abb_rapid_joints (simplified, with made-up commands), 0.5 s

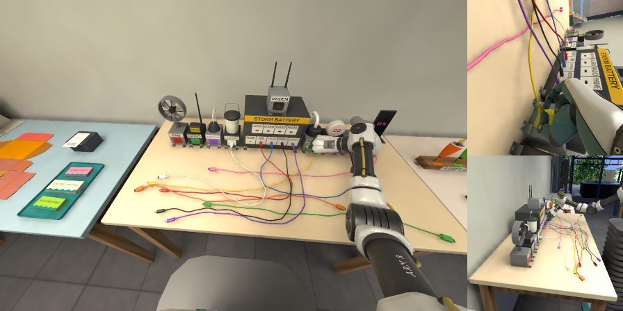R joints 47 25 60 65 -79 -116, 663 -338 37, 66 1 -75, -2 100 0, 1, tips 17 36 107, 19 57 109, 6 46 62, -11 43 55, -22 42 51. Torso joints 333. Base. Camera 96 2 582, 67 6 -74, 8 -100 -1
MoveAbsJ [46.9,25.2,60.3,64.8,-79.4,-115.5], v10, fine, tool0;
g_MoveTo 0.7;
Set_thumb [17.2,35.6,106.6];
Set_index [19.2,56.9,108.7];
Set_middle [6.1,45.8,61.7];
Set_ring [-10.7,43.2,55.4];
Set_little [-22.1,42.3,50.6];
Set_torso [332.7];
Set_base [0.0,0.0,0.0];

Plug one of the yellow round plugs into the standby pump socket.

MoveAbsJ [48.4,24.7,58.1,64.3,-79.2,-116.5], v20, fine, tool0;
g_MoveTo 0.0;
Set_thumb [19.3,47.6,99.5];
Set_index [21.2,44.9,100.7];
Set_middle [6.1,44.8,62.7];
Set_ring [-10.2,43.1,55.3];
Set_little [-21.5,41.9,50.9];
